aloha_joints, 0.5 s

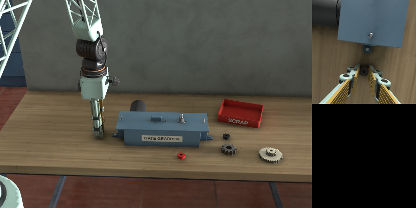R joints 26 37 130 -1 14 -115, 551 -252 27, 0 0 -100, -100 1 0, 24. Torso joints 150. Base. Camera -731 -521 884, 87 3 -50, 4 -100 1
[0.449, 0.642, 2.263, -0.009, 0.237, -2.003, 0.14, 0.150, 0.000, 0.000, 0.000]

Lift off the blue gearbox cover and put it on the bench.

[0.449, 0.638, 2.263, -0.008, 0.240, -2.004, 0.23, 0.150, 0.000, 0.000, 0.000]
